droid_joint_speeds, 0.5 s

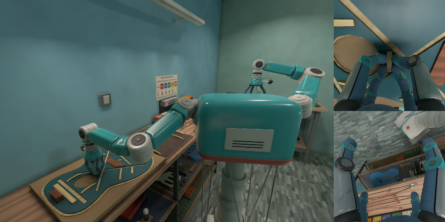R joints 104 64 -63 110 -61 103 164, 371 -195 346, 0 0 -100, 0 100 0, 126, tips 0 -73 123, 72 0 123, 0 72 123, -72 0 123. L joints -61 36 71 87 -110 99 -48, -166 711 53, -2 -4 -100, 94 35 -4, 13, tips 0 13 123, 13 0 123, 0 -14 123, -13 0 123. Torso joints 466. Base. Camera -768 257 556, 95 14 -28, 14 -99 -2

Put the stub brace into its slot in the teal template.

[0.00, 0.00, 0.00, 0.00, 0.00, 0.00, 0.00, 0.00, 0.000, 0.000, 0.000, 0.000, 0.000, 0.000, 0.000, 0.000, 0.000, 0.000, 0.000, 0.000, -0.01, -0.07, 0.02, 0.08, -0.02, -0.07, 0.00, 0.89, 0.000, 0.007, 0.002, 0.011, 0.000, 0.004, 0.000, -0.008, 0.003, -0.011, 0.000, 0.004, 0.000, 0.000, 0.000, 0.000]
